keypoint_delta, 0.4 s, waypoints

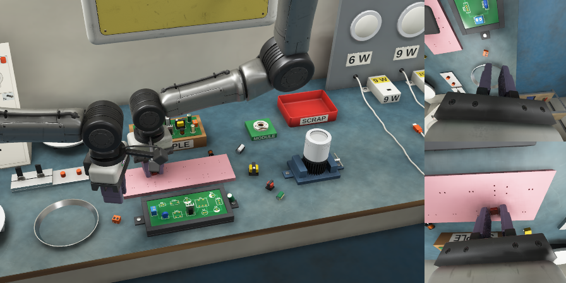R -146 858 940, 0 100 1, -93 0 -37, 21. L -201 765 761, 0 100 0, -12 0 -99, 17. Base. Camera 1703, 0 64 77, 100 0 0

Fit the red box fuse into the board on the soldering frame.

R497472511504501501496501499 L500500500 B500500500
